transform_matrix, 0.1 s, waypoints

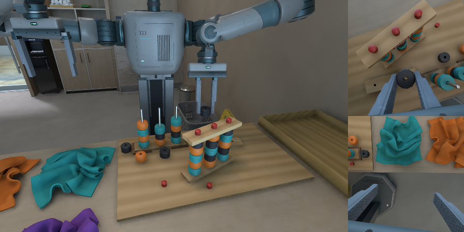R 434 -357 312, 0 0 -100, 0 -100 0, 128. L 515 169 188, 28 -1 -96, -7 -100 -1, 39. Base. Camera 1102 -14 495, -87 10 -48, 11 99 2
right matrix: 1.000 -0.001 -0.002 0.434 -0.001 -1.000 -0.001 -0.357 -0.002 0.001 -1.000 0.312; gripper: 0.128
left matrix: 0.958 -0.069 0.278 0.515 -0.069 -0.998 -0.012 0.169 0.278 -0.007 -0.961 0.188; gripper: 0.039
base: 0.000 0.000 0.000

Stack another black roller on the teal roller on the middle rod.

right matrix: 1.000 0.000 -0.001 0.433 0.000 -1.000 0.000 -0.357 -0.001 0.000 -1.000 0.312
left matrix: 0.961 -0.002 0.278 0.517 -0.004 -1.000 0.007 0.119 0.278 -0.007 -0.961 0.207; gripper: 0.029
